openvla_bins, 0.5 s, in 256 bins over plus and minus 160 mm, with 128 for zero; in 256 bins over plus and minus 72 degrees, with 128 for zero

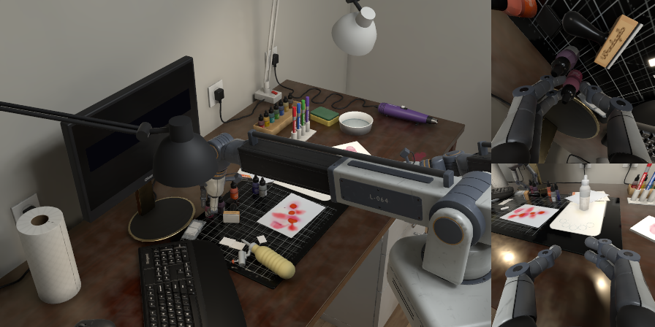R 396 53 1834, -88 22 42, 26 -54 80, 35, tips 0 -27 145, 12 26 147, -12 25 146. L -111 131 1773, -18 71 68, 23 70 -67, 16, tips 0 17 146, 12 -18 147, -12 -13 147. Camera 1113, -4 -84 -54

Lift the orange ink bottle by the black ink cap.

128 128 128 128 128 128 70 128 128 128 128 128 128 128 128 128 127 105 114 128 128 128 60 128 133 128 128 125 128 128 121 128
